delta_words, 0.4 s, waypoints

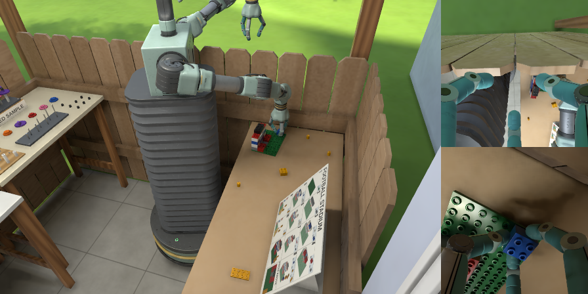R 266 990 1306, 2 100 -1, 91 -2 -42, 25, tips 0 -15 144, 22 12 146, -19 9 146. L 125 537 1507, -1 100 0, 98 1 18, 60, tips 0 38 146, 33 -19 147, -33 -19 147. Base. Camera 1014, -3 64 77, 100 5 0

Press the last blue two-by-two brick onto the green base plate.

R left 2 down 3 close 15t500505498i476493489m523496489 L right 0 open 1t500499500i500500499m500500500 B500500500
